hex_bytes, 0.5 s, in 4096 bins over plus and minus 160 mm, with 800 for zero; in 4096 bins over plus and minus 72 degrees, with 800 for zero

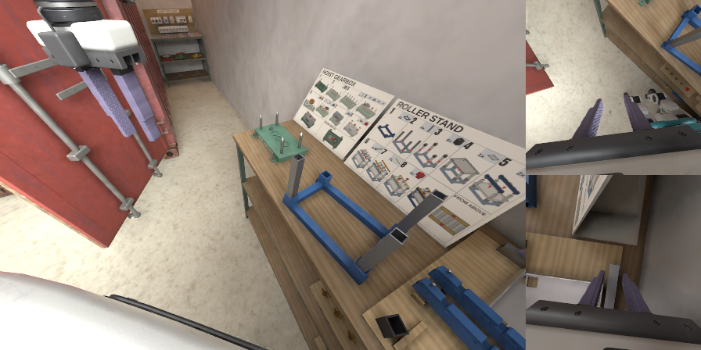R 703 458 181, -10 97 20, 91 0 42, 42. L -245 187 309, 0 100 0, 96 0 -27, 50. Base. Head 15 45. Camera 526, 0 71 70, 100 0 0

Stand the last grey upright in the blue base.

7E3813867800800800AC98008008008008008009B6800800800800800
